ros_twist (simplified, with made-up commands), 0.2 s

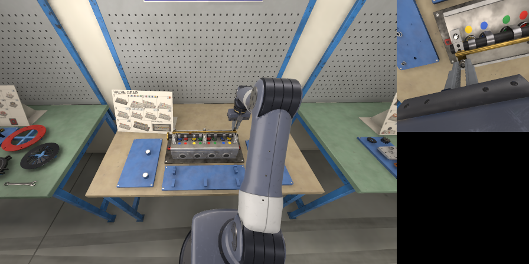R 596 -61 181, -1 1 -100, -8 100 1, 12. Base. Head 0 48. Camera 20 153 778, 67 0 -74, 0 -100 0

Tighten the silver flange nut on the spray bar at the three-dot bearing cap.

twist: {linear: {x: -0.001, y: -0.003, z: 0.000}, angular: {x: -0.05, y: 0.03, z: -2.02}}
gripper: {position: 0.007}
cmd_vel: {linear: {x: 0.000, y: 0.000}, angular: {z: 0.00}}
head: {pan: 0.00, tilt: 0.00}
